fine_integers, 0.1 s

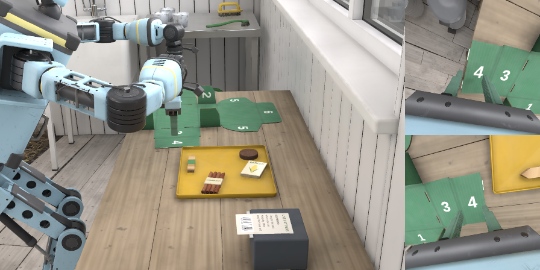R 477 -205 58, 2 11 -99, -21 -97 -11, 45. L 586 289 45, -2 -10 -99, -21 -97 10, 45. Base. Camera 204 -1667 669, 22 89 -40, 97 -25 -3
47668,-20512,5801,-30116,3164,-154,4496,58620,28897,4458,30212,-3247,-204,4459,0,0,0

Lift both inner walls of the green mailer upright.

47462,-22101,3400,-30113,2976,-142,4496,58636,29003,3058,30157,-3111,-246,4459,-8,4,0
